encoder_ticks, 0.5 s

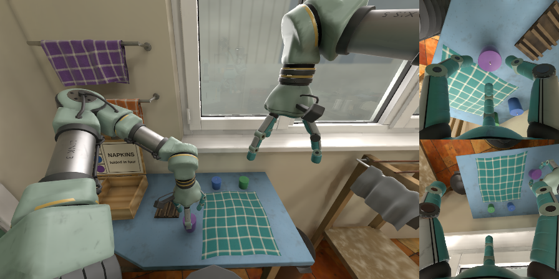R joints 128 -3 -94 64 -97 126 115, 445 82 368, 0 0 -100, 0 100 0, 142, tips 0 -82 147, 71 41 147, -71 41 147. L joints -44 123 34 140 -106 74 150, 322 290 84, 0 0 -100, -18 98 0, 62, tips 0 39 147, 34 -19 146, -33 -20 147. Torso joints 266. Base. Head 34 28. Camera 101 54 550, 73 49 -47, 56 -83 0
3509,2010,980,2776,943,3482,3362,142,0,-82,147,71,41,147,-71,41,147,1545,3451,2435,3642,837,2887,3758,62,0,39,147,34,-19,146,-33,-20,147,266,0,0,2048,2435,2365

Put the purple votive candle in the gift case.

3509,2010,981,2777,943,3482,3362,142,0,-82,147,71,41,147,-71,41,147,1485,3457,2423,3644,776,2850,3807,61,0,38,147,33,-20,146,-33,-20,147,266,0,0,2048,2435,2365
